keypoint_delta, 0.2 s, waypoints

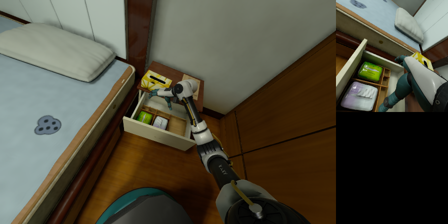R 98 545 430, -2 100 -6, -90 1 44, 96, tips 15 -28 113, 21 122 114, 4 122 116, -13 121 112, -28 116 93. Base. Head -33 31. Camera 766, 22 80 55, 96 -27 0

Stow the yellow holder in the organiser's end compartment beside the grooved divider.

R492463526481503483502498517t500501501i500497502m500498501r500500500l500501499 B500500500
